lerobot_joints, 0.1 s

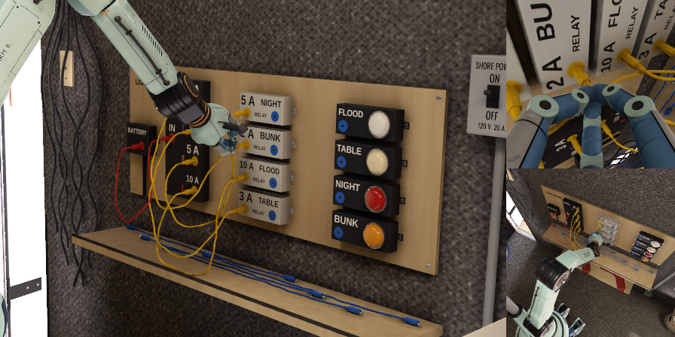R joints -4 17 113 127 27 71, 612 135 307, 76 42 -49, -63 31 -71, 0, tips 0 -2 146, 5 5 148, -5 5 148. Torso joints 246. Base. Camera -320 -1475 583, 52 84 -18, 85 -52 2
{"j1.pos": -3.8, "j2.pos": 17.3, "j3.pos": 112.7, "j4.pos": 127.0, "j5.pos": 27.2, "j6.pos": 71.2, "grip.pos": 0, "thumb_x.pos": 0.0, "thumb_y.pos": -2.3, "thumb_z.pos": 146.5, "index_x.pos": 4.9, "index_y.pos": 5.3, "index_z.pos": 148.1, "middle_x.pos": -5.2, "middle_y.pos": 5.0, "middle_z.pos": 148.5, "t1.pos": 245.7, "forward.pos": 0.0, "left.pos": 0.0, "turn_left.pos": 0.0}

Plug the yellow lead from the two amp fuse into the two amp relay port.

{"j1.pos": -3.9, "j2.pos": 16.8, "j3.pos": 114.1, "j4.pos": 129.3, "j5.pos": 27.9, "j6.pos": 68.9, "grip.pos": 50, "thumb_x.pos": 0.0, "thumb_y.pos": 36.8, "thumb_z.pos": 109.4, "index_x.pos": -40.1, "index_y.pos": -23.5, "index_z.pos": 86.1, "middle_x.pos": 40.8, "middle_y.pos": -23.8, "middle_z.pos": 85.5, "t1.pos": 245.8, "forward.pos": 0.3, "left.pos": 0.0, "turn_left.pos": 0.0}
